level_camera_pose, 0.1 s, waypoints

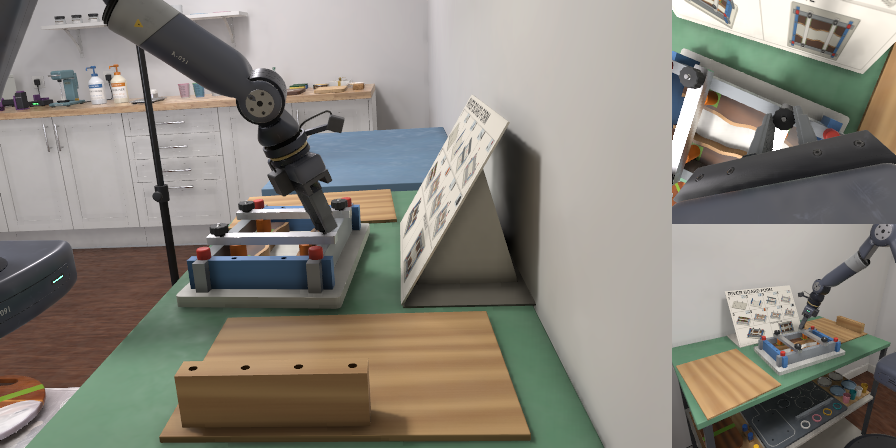R -39 273 950, 33 93 18, 48 0 -88, 29. Base. Camera 379, -2 28 96, 100 7 0
R490568487533593518548500412029 B500500500

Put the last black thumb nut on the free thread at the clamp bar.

R490569487534593517547499412034
